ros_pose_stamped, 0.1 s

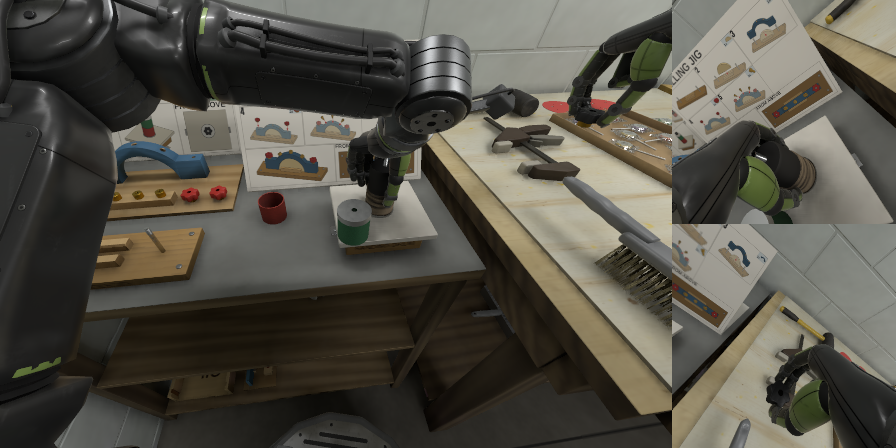R 543 -332 170, -1 -1 -100, 98 22 -1, 27, tips 14 24 124, 24 67 126, 7 66 125, -10 43 55, -22 42 50. L 475 -27 48, 1 0 -100, -94 -34 -1, 47, tips 15 -16 125, 21 -79 126, 4 -77 126, -12 -75 122, -28 -76 109. Base. Head 7 45. Camera 103 8 321, 71 9 -70, 12 -99 0
right_pose: {position: {x: 0.5434, y: -0.3318, z: 0.1695}, orientation: {x: -0.625, y: -0.781, z: 0.005, w: 0.002}}
right_gripper: {position: 0.0269}
right_thumb: {thumb_x: 0.0144, thumb_y: 0.0243, thumb_z: 0.1244}
right_index: {index_x: 0.0243, index_y: 0.0669, index_z: 0.1255}
right_middle: {middle_x: 0.0066, middle_y: 0.0655, middle_z: 0.1252}
right_ring: {ring_x: -0.0100, ring_y: 0.0430, ring_z: 0.0554}
right_little: {little_x: -0.0222, little_y: 0.0416, little_z: 0.0505}
left_pose: {position: {x: 0.4748, y: -0.0273, z: 0.0483}, orientation: {x: -0.820, y: 0.572, z: -0.002, w: 0.003}}
left_gripper: {position: 0.0473}
left_thumb: {thumb_x: 0.0151, thumb_y: -0.0155, thumb_z: 0.1247}
left_index: {index_x: 0.0208, index_y: -0.0787, index_z: 0.1258}
left_middle: {middle_x: 0.0037, middle_y: -0.0770, middle_z: 0.1260}
left_ring: {ring_x: -0.0125, ring_y: -0.0748, ring_z: 0.1221}
left_little: {little_x: -0.0277, little_y: -0.0756, little_z: 0.1092}
base: {forward: 0.0000, left: 0.0000, turn_left: 0.000}
head: {pan: 0.120, tilt: 0.777}

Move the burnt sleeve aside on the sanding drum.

right_pose: {position: {x: 0.5434, y: -0.3319, z: 0.1696}, orientation: {x: -0.625, y: -0.781, z: 0.005, w: 0.002}}
right_gripper: {position: 0.0120}
right_thumb: {thumb_x: 0.0162, thumb_y: 0.0396, thumb_z: 0.1205}
right_index: {index_x: 0.0226, index_y: 0.0582, index_z: 0.1236}
right_middle: {middle_x: 0.0065, middle_y: 0.0595, middle_z: 0.1233}
right_ring: {ring_x: -0.0102, ring_y: 0.0432, ring_z: 0.0552}
right_little: {little_x: -0.0219, little_y: 0.0416, little_z: 0.0504}
left_pose: {position: {x: 0.4744, y: -0.0275, z: 0.0481}, orientation: {x: -0.820, y: 0.572, z: -0.002, w: 0.003}}
left_gripper: {position: 0.0321}
left_thumb: {thumb_x: 0.0161, thumb_y: -0.0265, thumb_z: 0.1227}
left_index: {index_x: 0.0208, index_y: -0.0716, index_z: 0.1248}
left_middle: {middle_x: 0.0037, middle_y: -0.0730, middle_z: 0.1240}
left_ring: {ring_x: -0.0125, ring_y: -0.0727, ring_z: 0.1220}
left_little: {little_x: -0.0277, little_y: -0.0747, little_z: 0.1090}
base: {forward: -0.0001, left: -0.0001, turn_left: 0.000}
